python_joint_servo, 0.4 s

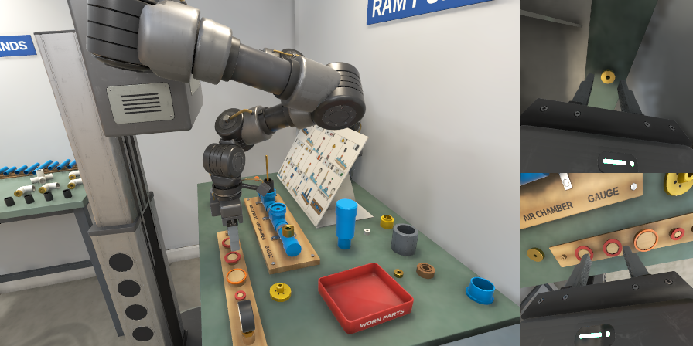R joints 73 -4 -139 141 -70 -47 48, 190 -157 71, 0 1 -100, 10 -100 -1, 58. L joints 78 9 -127 43 -54 18 50, 636 231 39, 0 0 -100, 100 10 0, 44. Torso joints 853. Base. Camera 216 -767 491, 8 92 -38, 99 -11 -6
right.servo_j([1.273, -0.068, -2.425, 2.458, -1.230, -0.828, 0.841])
right.gripper.move(0.058)
left.servo_j([1.364, 0.150, -2.210, 0.748, -0.939, 0.318, 0.866])
left.gripper.move(0.044)
torso.move(0.853)
base.move(0.000, 0.000, 0.000)

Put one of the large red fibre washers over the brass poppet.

right.servo_j([1.200, 0.004, -2.438, 2.419, -1.243, -0.888, 0.762])
left.servo_j([1.366, 0.151, -2.210, 0.749, -0.941, 0.319, 0.867])
torso.move(0.852)
